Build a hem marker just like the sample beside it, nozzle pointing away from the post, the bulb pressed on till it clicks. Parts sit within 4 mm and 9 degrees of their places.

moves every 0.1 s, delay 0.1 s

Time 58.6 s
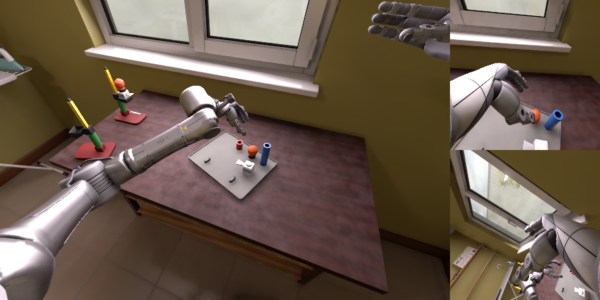C545 R571520343403492521521502598104t509490633i525612635m507613635r489613631e649580252 L519617390561579494491500400058t513486634i526412635m507412635r489457571e418608316

L508535498501501500500
L506525498
L502512499500500500500
L500504499
hold
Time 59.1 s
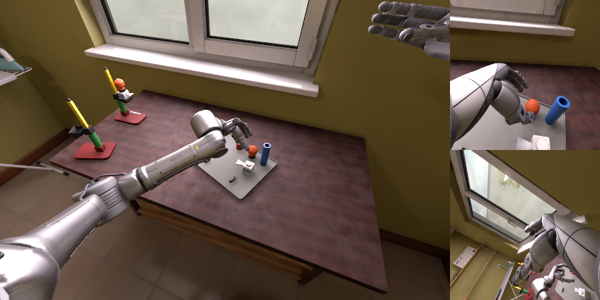C545 R571520343403492521521502598104t509490633i525612635m507613635r489613631e649580252 L523631390561579494490500400058t513486634i526412635m507412635r489457571e421613313

hold
hold
hold
L498498500
L497498500
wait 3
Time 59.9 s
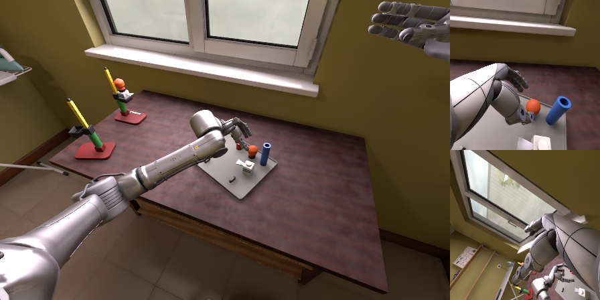C545 R571520343403492521521502598104t509490633i525612635m507613635r489613631e649580252 L522631391561579494490500400058t513486634i526412635m507412635r489457571e421613313

L503507499
L507515498
L510520498
L510520498
L509518499
L506515499
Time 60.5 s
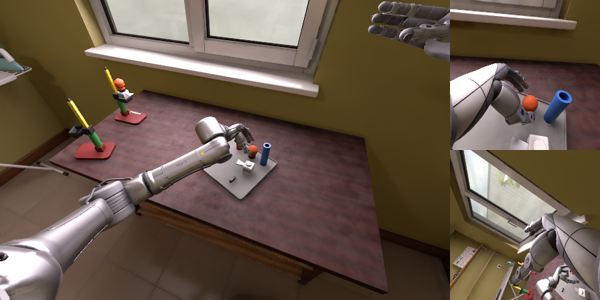C545 R571520343403492521521502598104t509490633i525612635m507613635r489613631e649580252 L527640390561579494490500400058t513486634i526412635m507412635r489457571e426616311

L504509498
hold
L499499499
hold
Lt500498500i500502500m500502500
Lt501495500i500505500m500505500
hold
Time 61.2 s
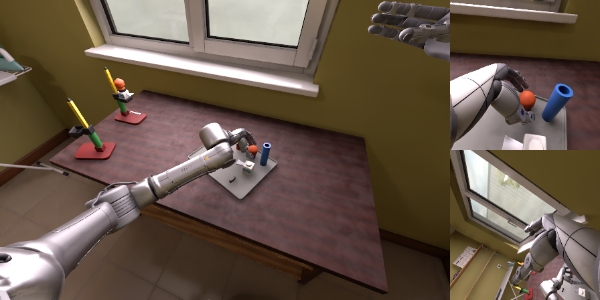C545 R571520343403492521521502598104t509490633i525612635m507613635r489613631e649580252 L528643390561579494490500400056t513486634i526413635m507413635r489457571e427618310

Lt501495500i500505500m500505500
Lt501496500i500504500m500505500
Li500504500m500505500
Lt500497500i500504500m500505500
Lt500497500i500504500m500505500
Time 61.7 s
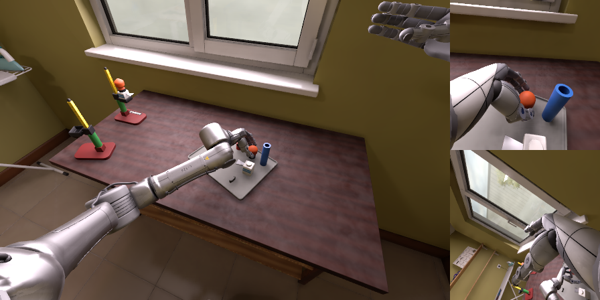C545 R571520343403492521521502598104t509490633i525612635m507613635r489613631e649580252 L528643390561579494490500400042t514479634i526421635m507421635r489457571e427618310

Lt501497500i500504500m500505500
Lt501496500i500504500m500505500
Lt500501500i500504500m499500500
Li500504500
Lt500497500i499500500m500503499
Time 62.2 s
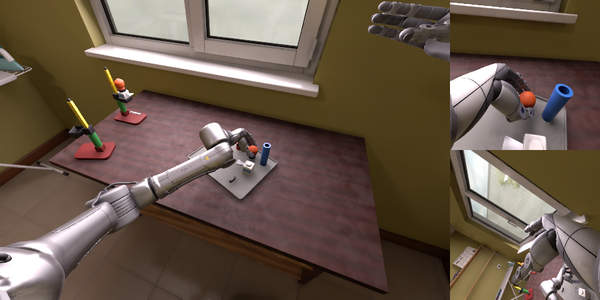C545 R571520343403492521521502598104t509490633i525612635m507613635r489613631e649580252 L528643390561579494490500400037t514479634i526426635m507425636r489457571e427618310

Lt501491499i499501500m500505499r500499498
Lt501489499m500505499r500500497
Lt501491498i500503499r500500497
Lt501491499i500504499m500506499r500500497
Lt500492499m500506498r500500497
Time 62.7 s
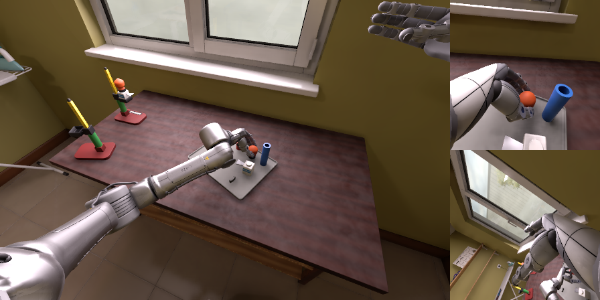C545 R571520343403492521521502598104t509490633i525612635m507613635r489613631e649580252 L528643390561579494490500400035t514477634i526425635m507426636r489457568e427618310

Lt500491499i499504499r500500497
L499497499
L499486499t501490498r500499497e498493506
L499473497500499500500t501490498r500499497e496491508
L496464486500494500500t501489498m500506498r500499497e496498501
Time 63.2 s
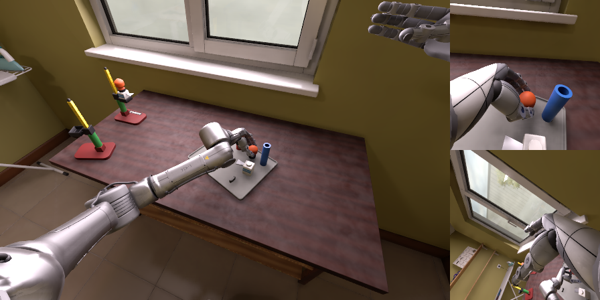C545 R571520343403492521521502598104t509490633i525612635m507613635r489613631e649580252 L528640390561579494491500400035t514477634i525426635m507426636r489456564e426616312

L493463474500488500500t501490498i500504499r500499498e499508492
L491469464500483500500t501489498i500505499m500507498r500499498e502516484
L491476460500482500500t501488498r500499499
L491484460500482500500t501488498i499505499r500498499
L491492465500483500500t501488498
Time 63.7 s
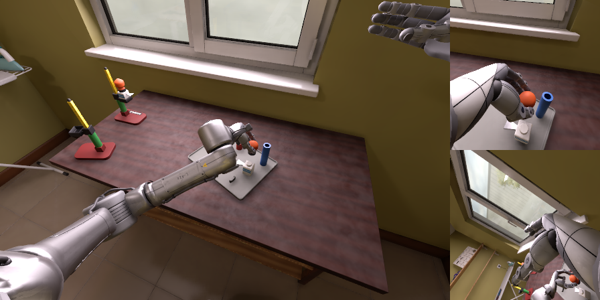C545 R571520343403492521521502598104t509490633i525612635m507613635r489613631e649580252 L524625376561579509515500401034t514477634i526426635m507426636r489454561e428623304

L494504477499489500500t501488498
L497513490t501488498
L499511498t501488498
Lt500488498
L499500499t500488498
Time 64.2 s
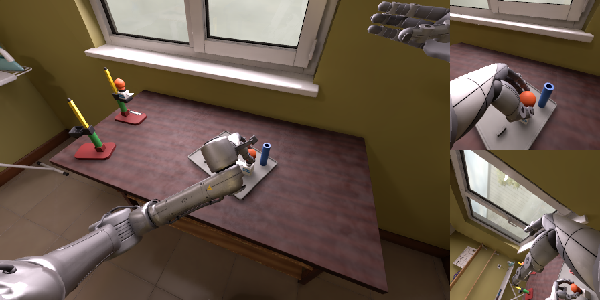C545 R571520344403492521521502598104t509490633i525612635m507613635r489613631e649580252 L523627369559579517528500404034t514477634i526426635m507426636r489453560e430628299

Lt500488498
R499499498 Lt500488498
L498501499501500500500t500488498
L498504500501500501500t500488498e497499501
L498506500t500488498e497499501
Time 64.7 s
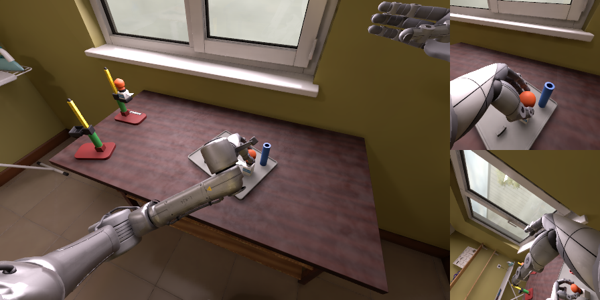C545 R571520344403492521521502598104t509490633i525612635m507613635r489613631e649580252 L522628369559579517527500404034t514477634i526426635m507426636r489453560e429628299

L499505499t500488498
L499505499t500488498
L499504499t500488497
L499503499t500488497
L499502499t500488498
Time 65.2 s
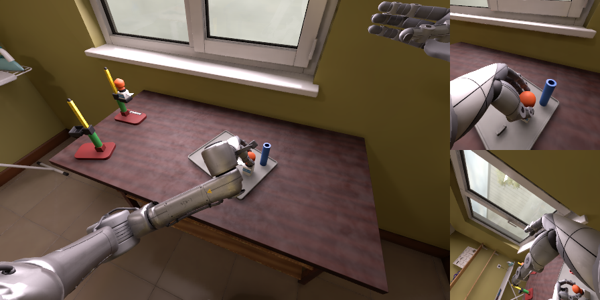C545 R571520344403492521521502598104t509490633i525612635m507613635r489613631e649580252 L522631369558579517527501404034t514476634i526426635m507426636r489453560e428629298

L499501499t500488498
Lt500488498
Lt500488498
Lt500488498
Lt500491498i500504499m500506498
Lt500497500i500501500m500502500
Lt500501500i500499500m500499500
hold
Li500499500m500499500
L499499499t500501500i500499500m500499500
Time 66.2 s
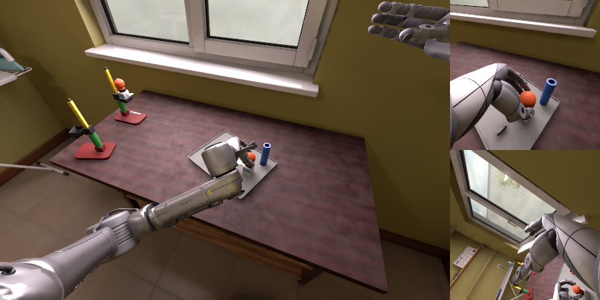C545 R571520344403492521521502598104t509490633i525612635m507613635r489613631e649580252 L522632369558579517527501404037t514478634i526425635m507425636r489453560e428629298

Lt500503500i500497500m500497500
Lt499507500i500493500m500492500r500502503
Li500492500m500491500r500503507
Lt500503500r500503507
Lr500501506
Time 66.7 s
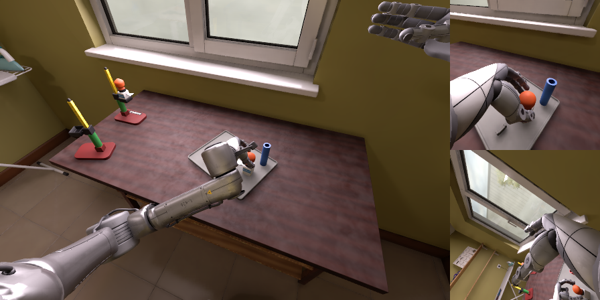C545 R571520344403492521521502598104t509490633i525612635m507613635r489613631e649580252 L522631369558579517527500404053t513485634i526416635m507416636r489456566e428629297

Lt500499500r500501504
Li499499500r500500503
Lr500500502
hold
L499498499
hold
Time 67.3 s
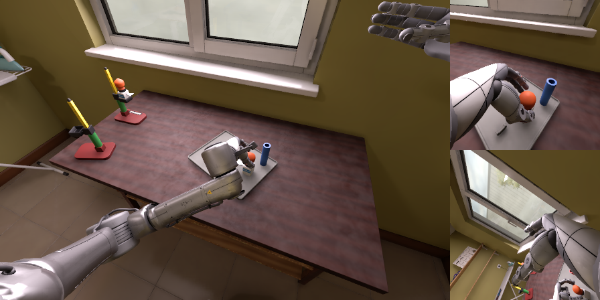C545 R571520344403492521521502598104t509490633i525612635m507613635r489613631e649580252 L522631369558579517527500404053t513484634i525415635m507415636r489456571e428629297

hold
hold
L499490499
L499481500
L499474501500500499500
L498475504501500498500e501491512
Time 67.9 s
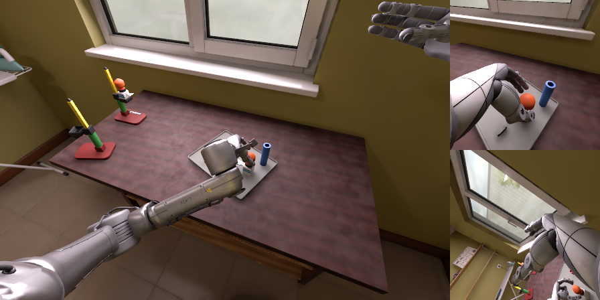C545 R571520344403492521521502598104t509490633i525612635m507613635r489613631e649580252 L522627369558579517527500404053t513484634i525415635m507415636r489456571e429627300

L495483512502500494500
L492493520503499491500
L493503518502499491500
L495507511502500494500
L497508504501500497500
